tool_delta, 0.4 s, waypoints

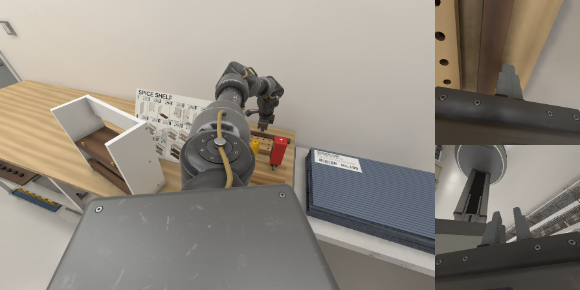R 287 272 -180, -29 94 -19, 55 0 -84, 22. L 245 597 790, 11 95 31, 32 -33 89, 0. Base. Head 85 42. Camera 632, 0 67 74, 100 0 0

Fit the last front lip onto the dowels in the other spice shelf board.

R500500500 L500485482518501500543 B500500500 E500500
